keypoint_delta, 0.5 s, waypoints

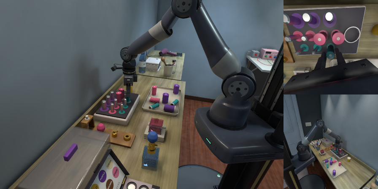R -54 444 824, 0 100 -1, -2 1 100, 32. Base. Camera 1344, 2 48 88, 100 -4 0

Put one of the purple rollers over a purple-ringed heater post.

R510474502497500496495500505 B500500500
